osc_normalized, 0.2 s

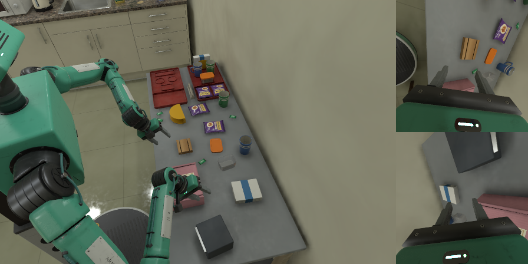R 500 -252 146, 60 -16 -78, -76 20 -62, 50. L 461 117 140, 48 -10 -87, 84 -23 49, 68. Base. Camera 308 -707 1045, 27 63 -73, 90 -44 -5

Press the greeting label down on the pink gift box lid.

done
